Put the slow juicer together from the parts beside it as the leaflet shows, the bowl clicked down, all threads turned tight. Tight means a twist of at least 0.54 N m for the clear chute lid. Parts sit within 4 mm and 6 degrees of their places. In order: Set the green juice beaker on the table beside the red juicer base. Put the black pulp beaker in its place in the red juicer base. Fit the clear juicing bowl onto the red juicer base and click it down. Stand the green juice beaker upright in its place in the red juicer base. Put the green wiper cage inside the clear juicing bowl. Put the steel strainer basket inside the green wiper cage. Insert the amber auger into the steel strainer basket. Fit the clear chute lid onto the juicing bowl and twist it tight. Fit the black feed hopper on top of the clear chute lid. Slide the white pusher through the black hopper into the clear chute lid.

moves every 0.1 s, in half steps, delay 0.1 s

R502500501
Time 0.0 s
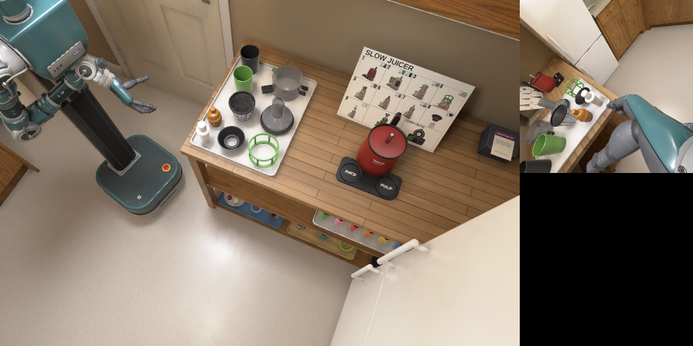C568 R397789451581544538521538410096t515488623i521606624m504606625r487607622l472604602e287788416

B500499501
B501497505
B501494511
B502491517
B503488523
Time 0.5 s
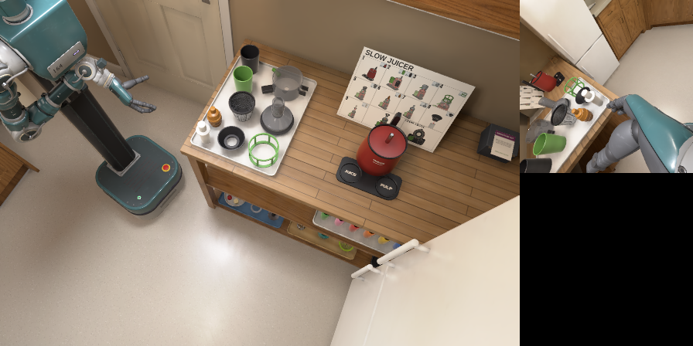C568 R397788451581544540523538410096t515488623i521606624m504606625r487607622l472604602e287788414

B504486528
B505483534
B505480539
B506477544
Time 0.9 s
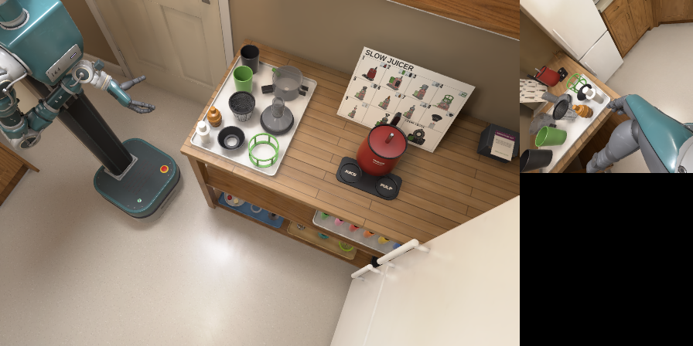C568 R394788451577544546531538413096t515488623i521606624m504606625r487607622l472604602e288788403

B507475548
B508473553
B508471558
B509469563
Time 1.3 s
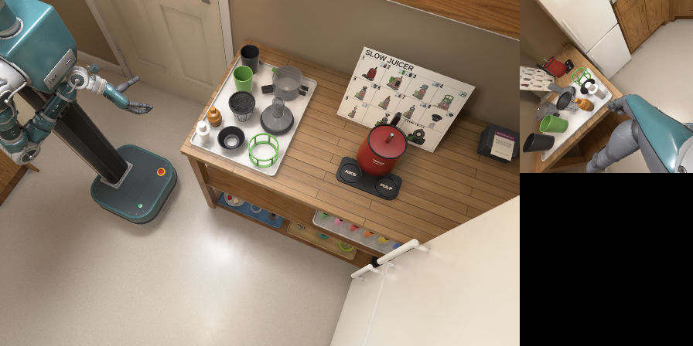C568 R390788451570544557543538418096t515488623i521606624m504606625r487607622l472604602e292788388

B510466566
B511464570
B511462573
B512461577
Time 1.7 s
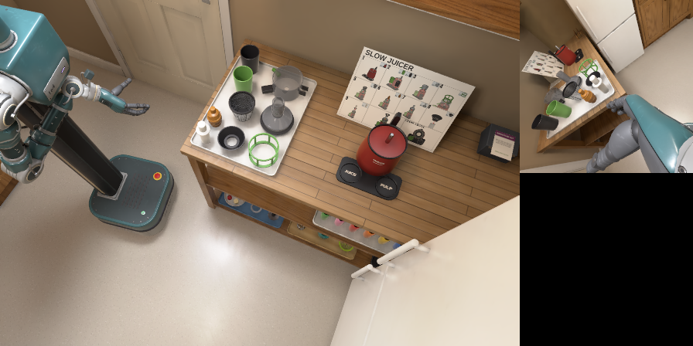C568 R385788450559544568556538426096t515488623i521606624m504606625r487607622l472604602e298788373

B513460580
B513459582
B513457584
B514456586
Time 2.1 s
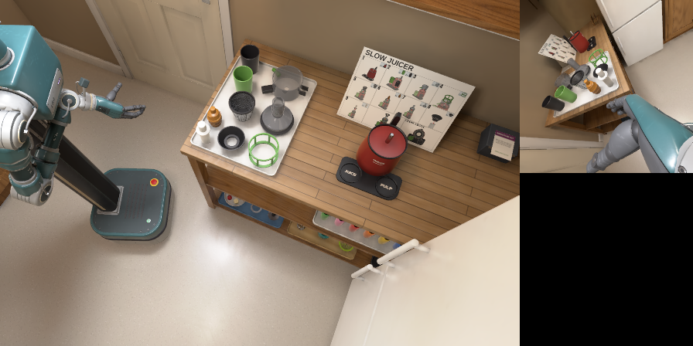C568 R379788446540544581573538443096t515488623i521606624m504606625r487607622l472604602e317788348

B514455588
B514455590
B515455591
B515454591
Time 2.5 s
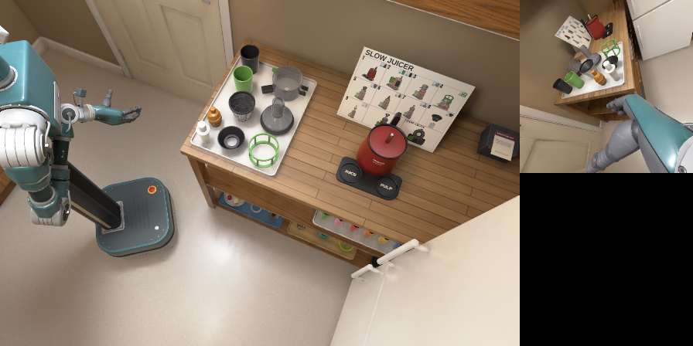C568 R374788442521544587584538461096t515488623i521606624m504606625r487607622l472604602e332788334

B515454590
B514454590
B515455590
B514455589
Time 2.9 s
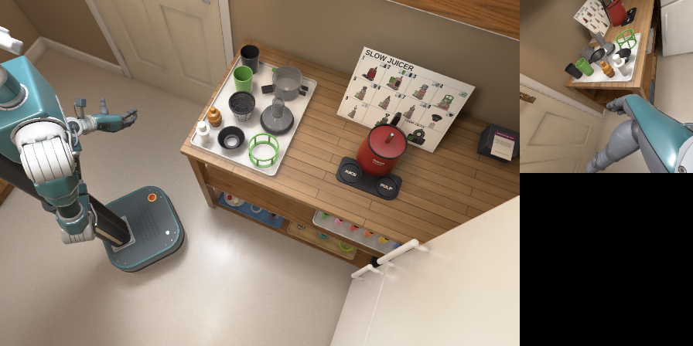C568 R370788436498544590591538484096t515488623i521606624m504606625r487607622l472604602e358788321

B514456588
B514456586
B514457584
B513459581
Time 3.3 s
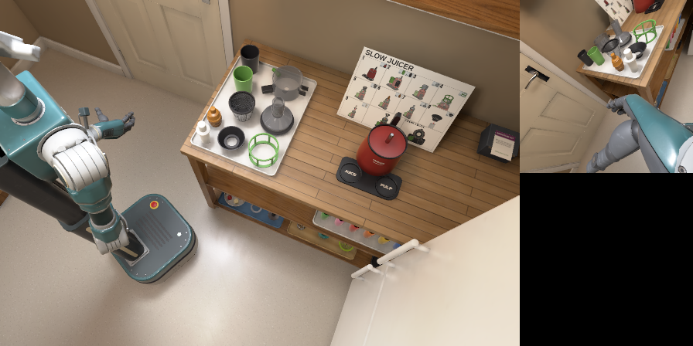C568 R367788428472544586592538510096t515488623i521606624m504606625r487607622l472604602e391788314

B512460579
B511462576
B511463573
B511465569
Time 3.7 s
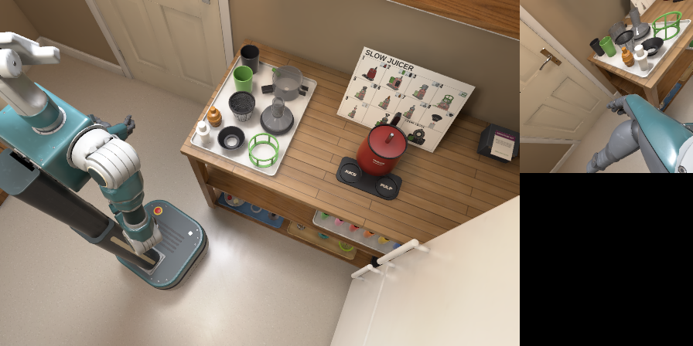C568 R366788422454544577587538531096t515488623i521606624m504606625r487607622l472604602e415788316

B510466566
B509469562
B508471557
B507474552
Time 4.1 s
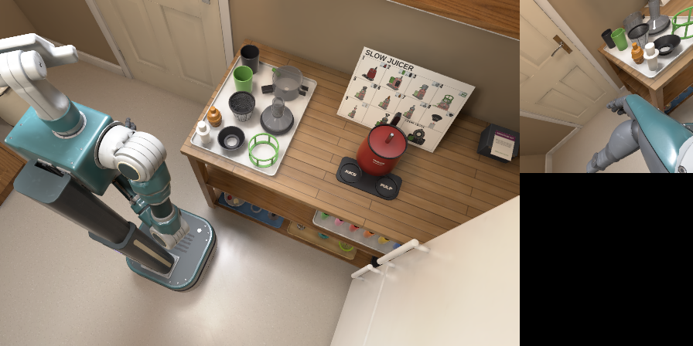C568 R367788417440544567580538547096t515488623i521606624m504606625r487607622l472604602e434788322

B507476548
B506478543
B505480538
B504483532
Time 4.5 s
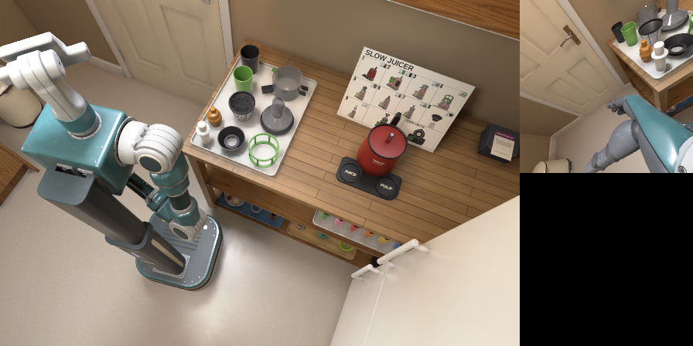C568 R368788413432544558573538557096t515488623i521606624m504606625r487607622l472604602e447788327

B504486527
B503489521
B502492516
B501495510
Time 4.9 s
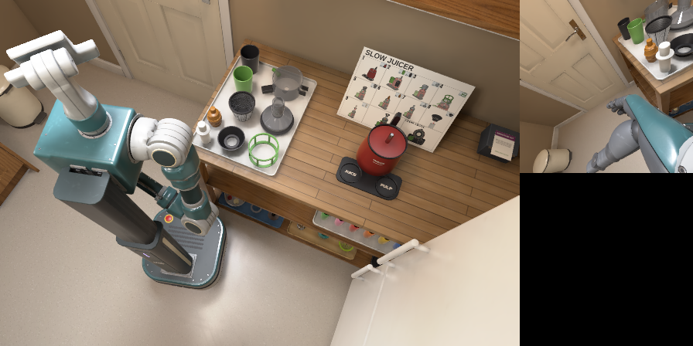C568 R369788411428544554569538562096t515488623i521606624m504606625r487607622l472604602e452788331

hold
hold
hold
hold
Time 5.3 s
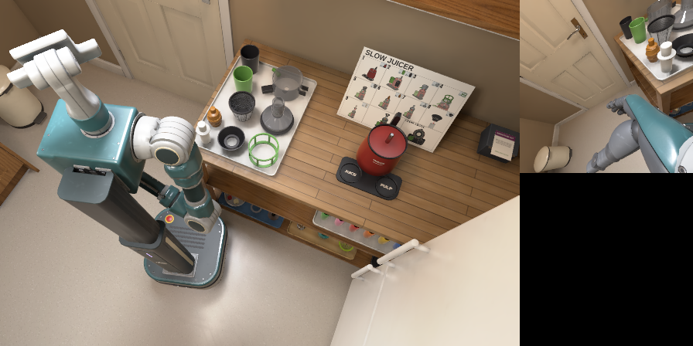C568 R369788411427544552568538563096t515488623i521606624m504606625r487607622l472604602e453788332

R499502502500498500500
R499506502499494502500
R497508501500492504500
R497510501498488506500
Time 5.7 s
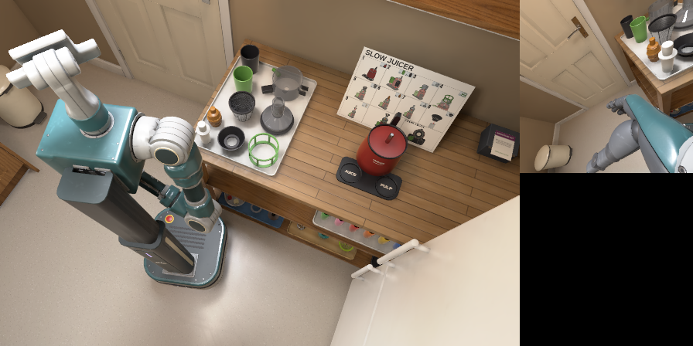C568 R369789411426544551567538564096t515488623i521606624m504606625r487607622l472604602e455788332

R499512502499484509500
R501514503498480511500
R505516503497476512500
R512516508497474512500
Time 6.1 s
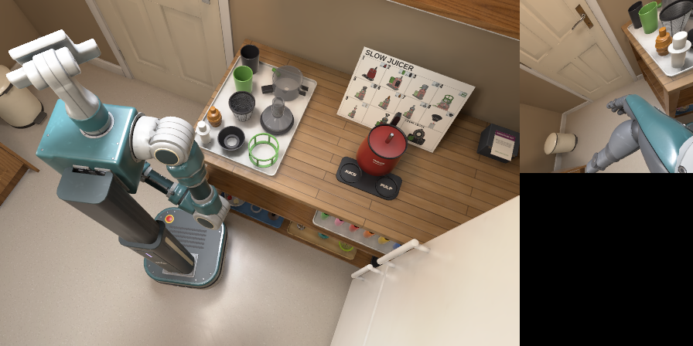C568 R369791411418539542557543570096t515488623i521606624m504606625r487607622l472604602e462787335

R522518514497474508500
R534520524499474502500e589476566
R549524538500476496500e594468579
R564526552503480488500e593458585
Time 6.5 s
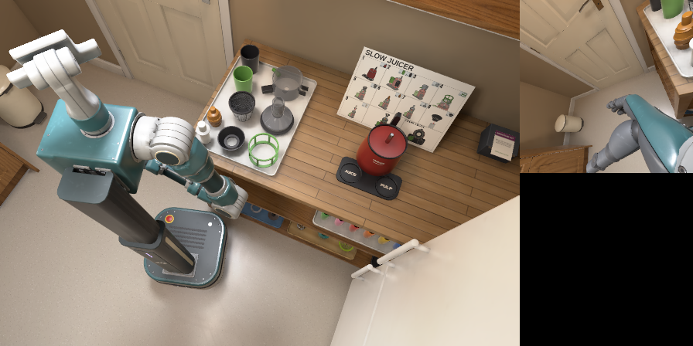C568 R373795413410535526541547578096t515488623i521606624m504606625r487607622l472604602e478784345

R575526564506484480500e587450584
R585520575507490474500e581440582
R596512585507494471500e578432575
R606502591507498471500e575422569
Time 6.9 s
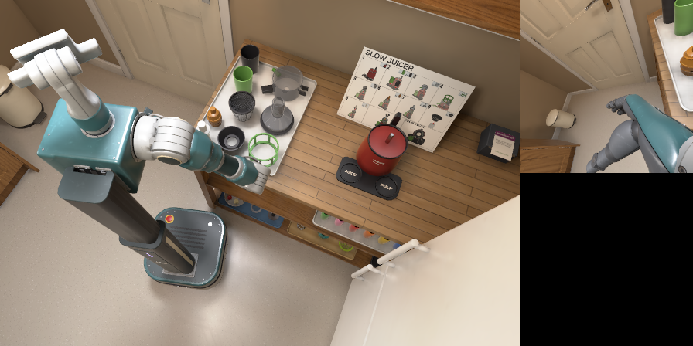C568 R391800428414548517537538585096t515488623i521606624m504606625r487607622l472604602e500771366

R615488595507502471500e572414558
R623472597507506474500e570406547
R627454598509508475500e564400534
R630440594508512477500e557398522
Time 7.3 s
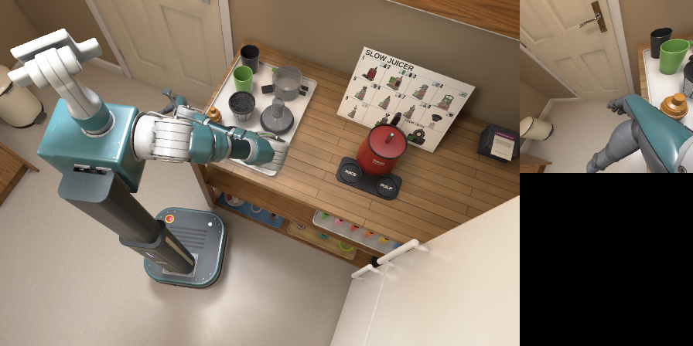C568 R416798448425562521545526585096t515488623i521606624m504606625r487607622l472604602e514752376

R631424588508516479500e551398509
R630412578508518484500e545402496
R627402569510520488500e540408483
R623394557511522490500e533412474
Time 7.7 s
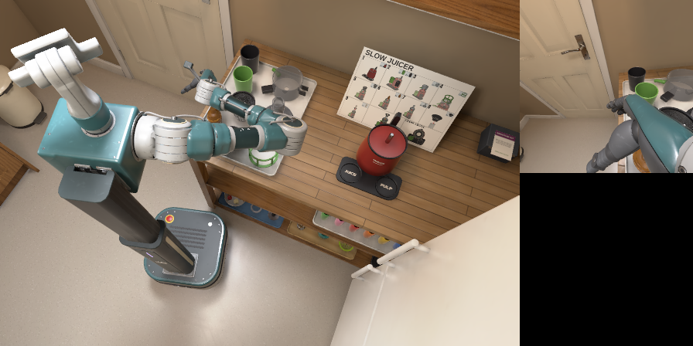C568 R445782466437570532557515581096t515488623i521606624m504606625r487607622l472604602e524732376

R616390545512522493500e527422465
R608388535512520496500e521430459
R598390525514520497500e516442456
R590394515513520499500e514450452
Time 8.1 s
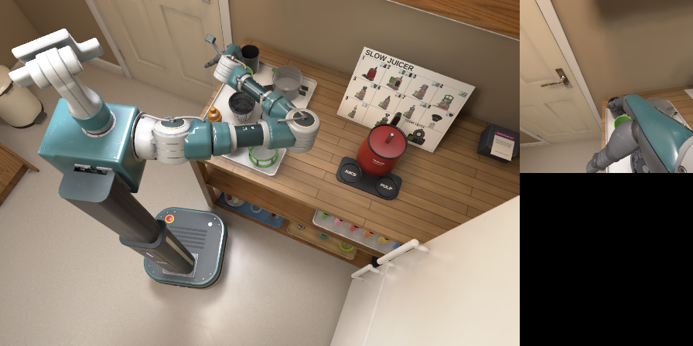C568 R466762475444570545568507573096t515488623i521606624m504606625r487607622l472604602e528720370

R579402506511518502500e510456454
R569410499511516505500
R558420494511512505500
R548432492510510504500
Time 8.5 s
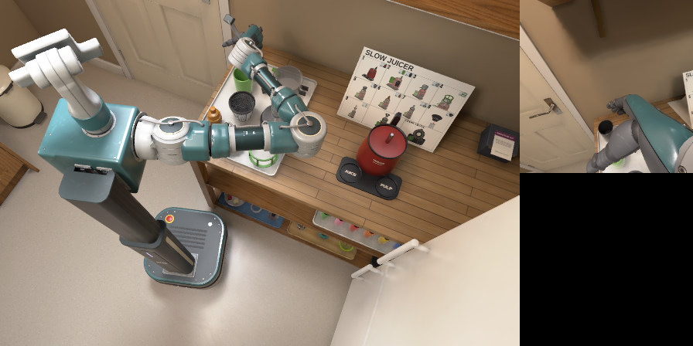C568 R484741477450565558577502564096t515488623i521606624m504606625r487607622l472604602e529711361

R539444491508510503500
R529456492508508503500
R519468493506506502500
R508482495
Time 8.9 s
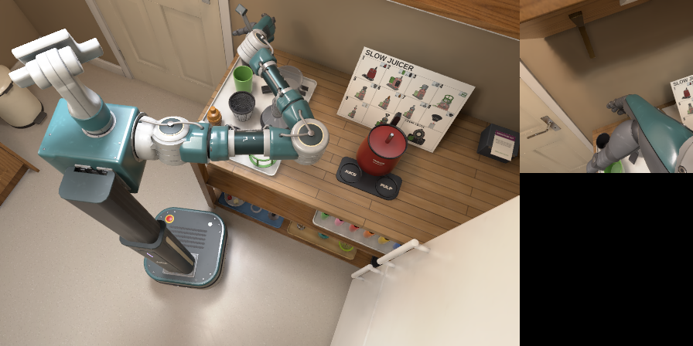C568 R494728476453559565581500558096t515488623i521606624m504606625r487607622l472604602e530708354

R499492497
R498498499
hold
hold
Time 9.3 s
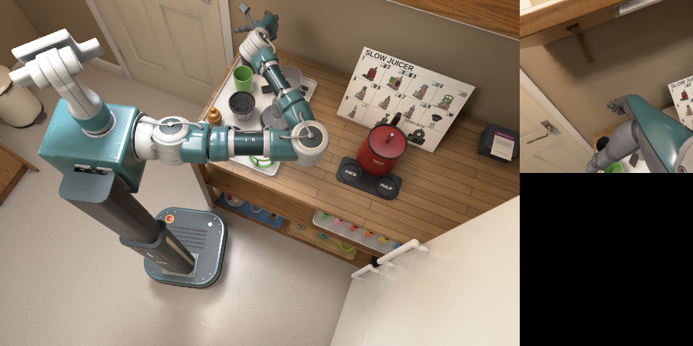C568 R495727476454559566582500558096t515488623i521606624m504606625r487607622l472604602e530708354

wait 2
R495498497
R493498496
hold
R495498497
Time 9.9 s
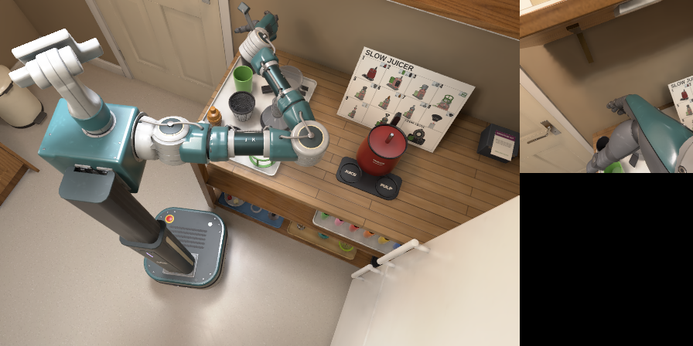C568 R495727476454559566582500558096t515488623i521606624m504606625r487607622l472604602e530707354

hold
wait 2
R497506498e499504497
R497516498e499514497
R497526498e499526497
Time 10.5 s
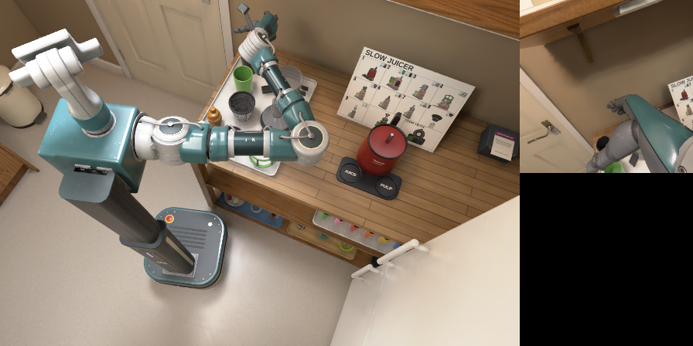C568 R495727476454559566582500558096t515488623i521606624m504606625r487607622l472604602e530708354

R498536499e499534497
R498544499e499536497
R497544498e499536497
R497538498e499536497
